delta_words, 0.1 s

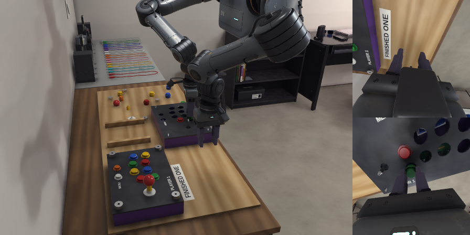R 59 621 1236, 0 100 0, -7 0 100, 23. L 106 578 924, 0 100 0, 97 0 25, 40. Base. Camera 720, 0 46 89, 100 0 0

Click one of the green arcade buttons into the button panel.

R left 1 down 2 away 1 close 7 L right 0 B500500500
